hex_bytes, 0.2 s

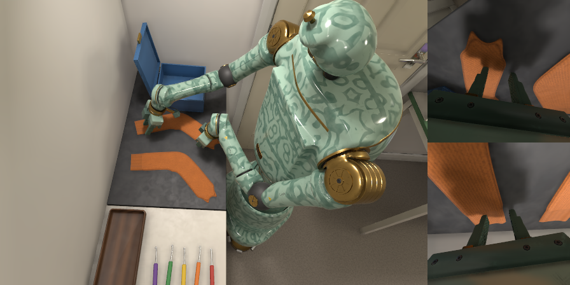R -207 976 617, -40 91 -13, 29 -1 -96, 40. L 34 981 567, -26 94 20, -63 -1 -78, 40. Base. Camera 1007, 7 87 49, 100 -8 0

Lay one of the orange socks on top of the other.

7FC800876800800800A2D7FE804880800800800A2D800800800
